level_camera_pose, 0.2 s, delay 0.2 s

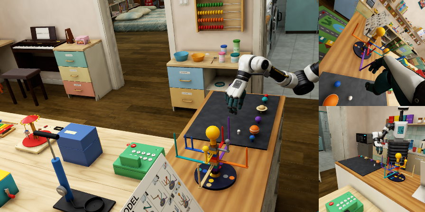R 274 704 1218, -5 100 3, -70 -2 -71, 34, tips 14 22 124, 24 71 125, 6 71 125, -10 40 66, -21 40 59. Base. Camera 894, -6 46 88, 99 13 0
R569676554495600503430498429034t500500500i500500500m500500500r500500500l500500500 B500500500

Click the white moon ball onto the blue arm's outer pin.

R574698568500600499419500442035r500500499
